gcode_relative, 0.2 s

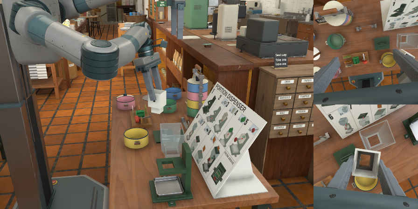R 545 -286 240, 21 -14 -97, -58 -82 -1, 53. L 663 -104 458, 0 0 -100, 0 -100 0, 128. Base. Camera 418 -1348 624, 11 92 -37, 99 -12 -2

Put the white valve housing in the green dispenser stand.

T1 G91 G1 X0.1 Y-45.4 Z-0.6 A0.1 B-0.2 C-8.3 S43.5
